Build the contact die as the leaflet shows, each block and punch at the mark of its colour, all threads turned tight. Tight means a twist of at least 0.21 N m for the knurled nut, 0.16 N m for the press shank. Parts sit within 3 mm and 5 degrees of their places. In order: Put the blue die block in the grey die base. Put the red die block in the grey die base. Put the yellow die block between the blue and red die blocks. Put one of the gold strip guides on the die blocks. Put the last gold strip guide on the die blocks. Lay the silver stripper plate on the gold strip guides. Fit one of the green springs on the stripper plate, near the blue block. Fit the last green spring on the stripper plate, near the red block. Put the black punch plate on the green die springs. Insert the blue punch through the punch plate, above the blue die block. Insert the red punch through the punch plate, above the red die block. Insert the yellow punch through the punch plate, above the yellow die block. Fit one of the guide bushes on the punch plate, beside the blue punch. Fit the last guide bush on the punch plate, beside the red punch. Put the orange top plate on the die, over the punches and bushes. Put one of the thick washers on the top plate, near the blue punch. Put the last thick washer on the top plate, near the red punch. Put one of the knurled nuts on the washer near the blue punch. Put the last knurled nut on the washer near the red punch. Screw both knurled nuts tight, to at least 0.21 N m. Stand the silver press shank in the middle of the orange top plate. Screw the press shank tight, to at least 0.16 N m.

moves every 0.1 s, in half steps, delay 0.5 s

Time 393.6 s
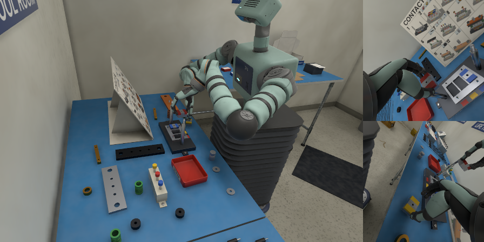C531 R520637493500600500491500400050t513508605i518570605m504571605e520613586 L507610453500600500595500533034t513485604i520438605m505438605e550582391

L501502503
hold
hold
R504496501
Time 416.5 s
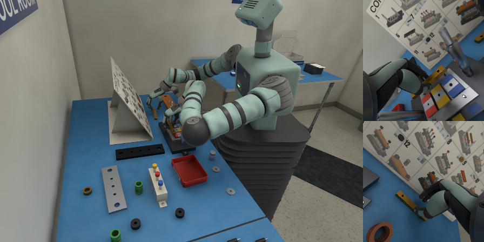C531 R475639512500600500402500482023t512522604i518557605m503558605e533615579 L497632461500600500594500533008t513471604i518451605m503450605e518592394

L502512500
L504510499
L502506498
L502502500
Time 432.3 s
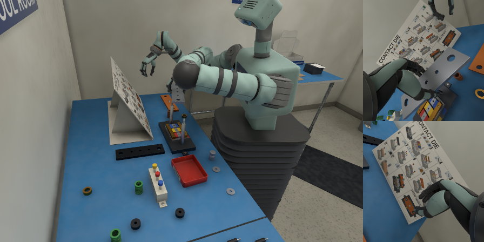C531 R463603540500600500421500439021t513523604i518556605m503557605e529605584 L503603493500600500600500505049t514491605i519429605m503429605e509556422

L503492494
hold
hold
hold
B500500508
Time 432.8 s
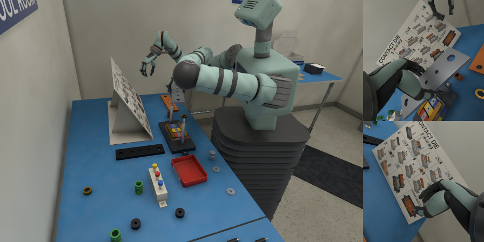C531 R463603540500600500421500439021t513523604i518556605m503557605e529605584 L503603493500600500600500505049t514491605i519429605m503429605e509556421

B500500523
B500500540
L503492495 B500499553
B500499560
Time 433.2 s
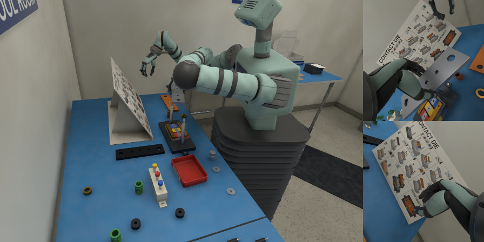C531 R463603540500600500421500439021t513523604i518556605m503557605e529605584 L503604492500600500600500505049t514491605i519429605m503429605e509556421

B501499560
B501500554
B500500542
B500500526
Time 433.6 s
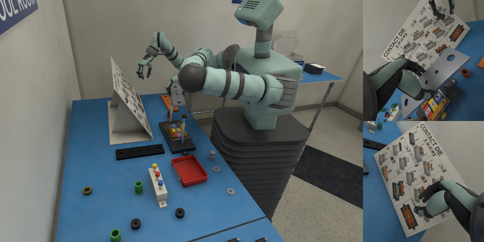C531 R459603528500600500426500432021t513523604i518556605m503557605e522605579 L502603484500600500599500514049t514491605i519429605m503429605e513556415

hold
hold
hold
hold
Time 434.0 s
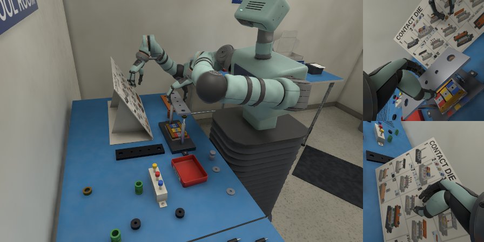C531 R452603503500600500439500421021t513523604i518556605m503557605e506605564 L503604467500600500595500530049t514491605i519429605m503429605e526556401

hold
L504494497
L504496497
L504502500
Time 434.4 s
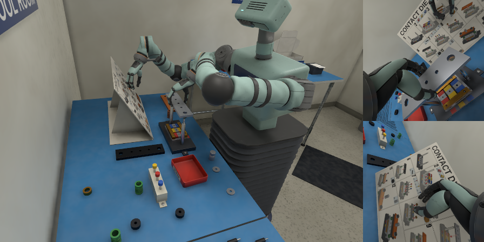C531 R452603499500600500442500419021t513523604i518556605m503557605e503605559 L504603464500600500594500533049t514491605i519429605m503429605e530556397

L504506500
hold
hold
hold
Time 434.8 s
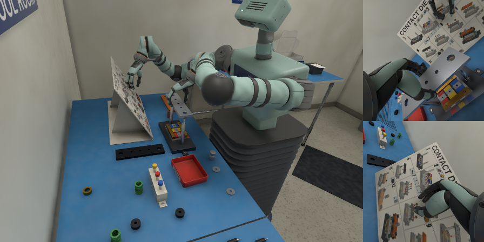C531 R452603498500600500442500419021t513523604i518556605m503557605e503605559 L504604464500600500594500533049t514491605i519429605m503429605e530556397

L504496497
L503502499
L503516499498502499500
L504530500
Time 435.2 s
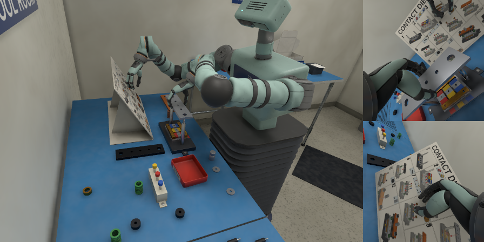C531 R452603499500600500442500419021t513523604i518556605m503557605e503605559 L504606464500600500594500533049t514491605i519429605m503429605e530558397

L504546500e498552499
L503556499t502459487i498527494m501517497
L504560497
L505560498
L504560497
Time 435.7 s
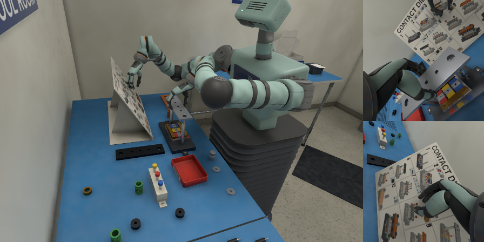C531 R452603499500600500442500419021t513523604i518556605m503557605e503605559 L504608464501600499594500533049t514491605i519429605m503429605e530560397

L504556497
L504536497e507544499
L504524497t501468493i499520497m500512498e505530498
Lt500489499i500507499m500504499e503514499
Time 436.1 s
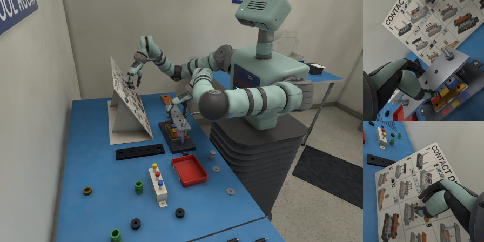C531 R452603499500600500442500419021t513523604i518556605m503557605e503605559 L504621464501600499595500532049t513492605i518430605m504429605e529571398

L504502497t500501500i500499500m500499500
Lt500501500i500499500m500499500
Lt500501500i500498500m500498500
Lt500501500i500498500m500498500
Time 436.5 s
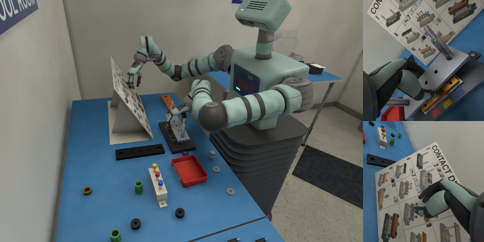C531 R452603499500600500442500419021t513523604i518556605m503557605e503605559 L504633464501600499595500532049t513492605i517430605m504429606e531581398

Lt500505499i500494500m500494500
Lt499508499i500492500m500492500
Lt499505500i500495500m500495500
Lt499501500i500499500m500500499
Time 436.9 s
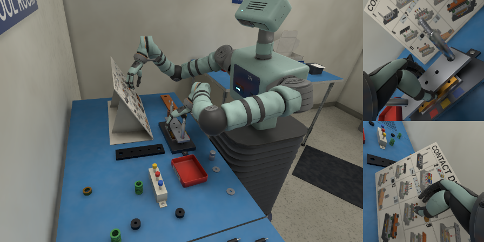C531 R452603499500600500442500419021t513523604i518556605m503557605e503605559 L504635464501600499595500532054t514494605i517428605m504428606e531583398

Lt500498500i500503500
Lt500498500m500502500
hold
hold
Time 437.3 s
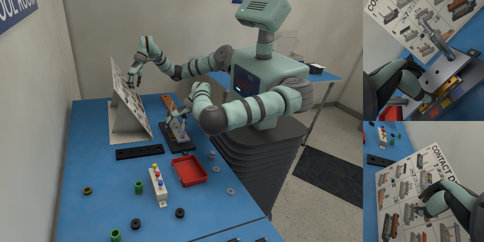C531 R452603499500600500442500419021t513523604i518556605m503557605e503605559 L504635464501600499595500532066t513500604i517421605m504421606e531583398

L502484496500502500500t500496500i500503500m500503500
L497468489500504500500t500490500i500508500m500508500
L480448469500512500500t500487500i500512500m500512500
L462436447500522500500t500495500i500503500m500501500
L446448421500532500500t501483498i500511499m500505499
L436470402502540501500t500497500i500503500m500504500
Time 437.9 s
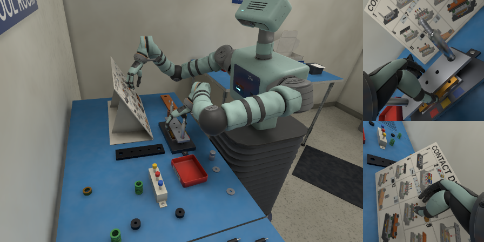C531 R452603499500600500442500419021t513523604i518556605m503557605e503605559 L504635464501600499595500532064t513499604i517423605m504423605e531583398

L438486388502544501500t500491499i500508499m500506499
L447494381500544500500t501479495i500515497m500511498
L459496378499544502500t500503500i500499500m500501500
L469498376501546503500t500509501i500494501
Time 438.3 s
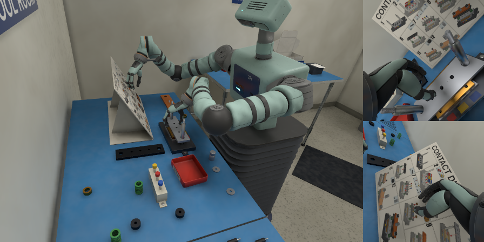C531 R452603499500600500442500419021t513523604i518556605m503557605e503605559 L499625457501600499597499523044t513489604i517433605m504432606e533578389

L475498373501546503500
L475498373499544502500
L473498374499544502500
L474504379499542502500
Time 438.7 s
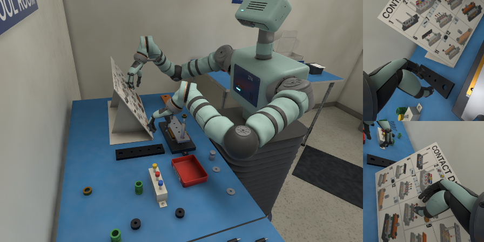C531 R452603498500600500442500419021t513523604i518556605m503557605e503605559 L485622434502600500600498492024t513477603i517442604m504438604e548582368

L479524400499536502500
L485542427499528502500
L494546459499516502500
L499540484
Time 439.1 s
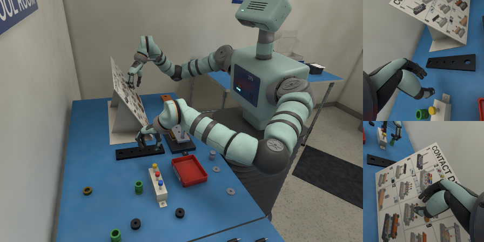C531 R452603498500600500442500419021t513523604i518556605m503557605e503605559 L479622406501600500592499460035t513484604i517437605m504436605e562582357

L501522498498502499500
L502504501
hold
hold
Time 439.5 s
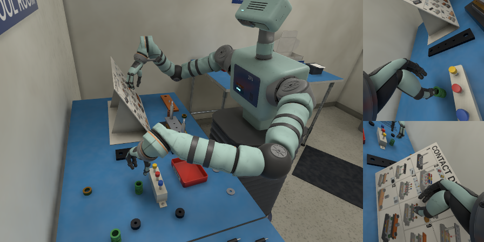C531 R452603498500600500442500419021t513523604i518556605m503557605e503605559 L473627383500600501578501437036t513485604i517436605m504436605e563586357

hold
hold
L503496504
hold
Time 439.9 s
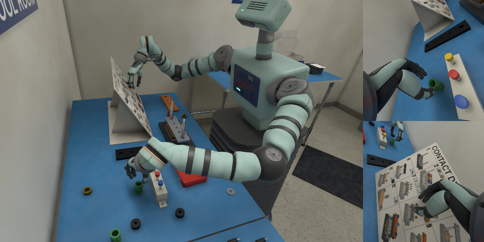C531 R452603498500600500442500419021t513523604i518556605m503557605e503605559 L473633381500600501576500435036t513485604i517436605m504436605e562589359

hold
hold
L504506502
L503516504
L503526504
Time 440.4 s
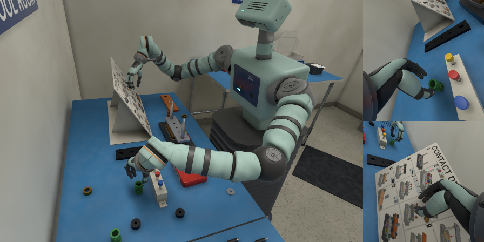C531 R452603498500600500442500419021t513523604i518556605m503557605e503605559 L473633381500600500576500435036t513485604i517436605m504436605e562589359

L503530504
L504522502
L503508499
L502500501
hold
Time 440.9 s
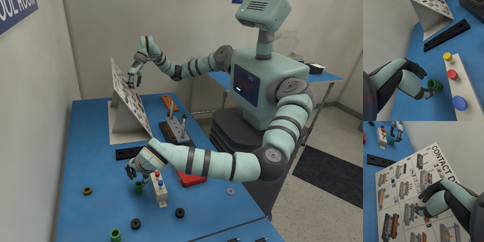C531 R452603498500600500442500419021t513523604i518556605m503557605e503605559 L473635382500600500576500435036t513485604i517436605m504436605e562590359

Lt500497500i500503500m500502500
Lt500495500i500505500m500505500
hold
Lt500496500i500505500m500505500
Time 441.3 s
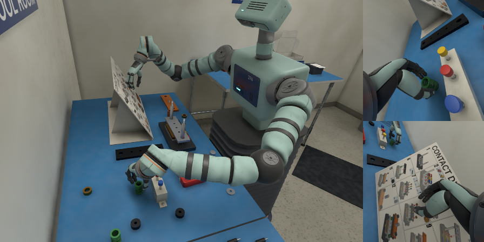C531 R452603498500600500442500419021t513523604i518556605m503557605e503605559 L473640382500600500576500435036t513485604i517436605m504436605e562592360

Lt500497500i500505500m500505500
Li500505500m500505500
Lt500497500i500505500m500505500
Lt500502500i501500500m500505500
Lt499500500i500501500m499500500
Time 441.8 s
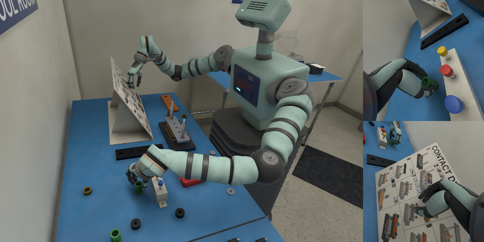C531 R452603498500600500442500419021t513523604i518556605m503557605e503605559 L473640382500600500576500435028t513482604i517440605m504440605e562593360

Lt500491498i500505498m500501499
Lt501484496i499510497m500502498
Lt501487498i500507498
Lt501487497i500508497m500504498
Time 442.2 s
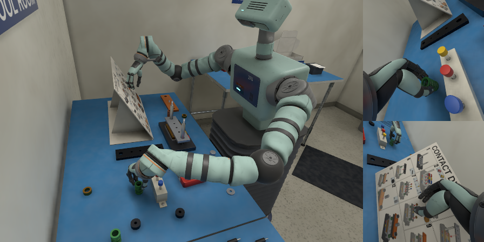C531 R452603498500600500442500419021t513523604i518556605m503557605e503605559 L473640382500600500576500435022t513480604i517445606m504445605e562592360

hold
Lt501486496i499510497m500506498
hold
Lt501485496i499510497
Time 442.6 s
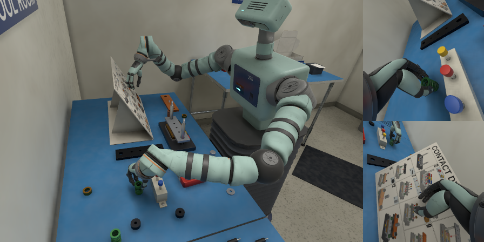C531 R452603498500600500442500419021t513523604i518556605m503557605e503605559 L473640382500600500576500435019t513478604i518447605m503446605e562592360

L504494502i499511497
L504484505t501484495m501506498
L505468512
L509440536t501483495
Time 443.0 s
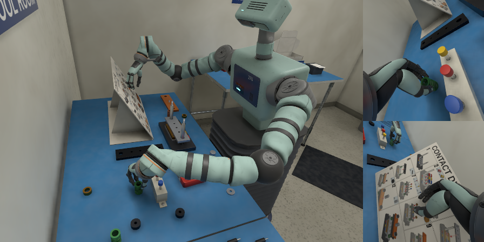C531 R452603498500600500442500419021t513523604i518556605m503557605e503605559 L473640382500600500576500435018t513478604i518447605m503446605e562593360

L516414565500502500500i499512496m500507498
L523398595500504500500t502481494i499513495
L527390619
L529390627500502500500
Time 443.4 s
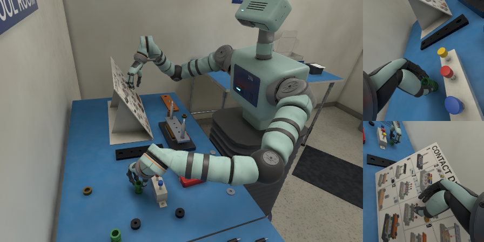C531 R452603498500600500442500419021t513523604i518556605m503557605e503605559 L473639382500600500576500435018t513478604i518448605m503446605e562592360

L530394630500504500500
L531412633503504499500
L532436631503504499500
L533462629
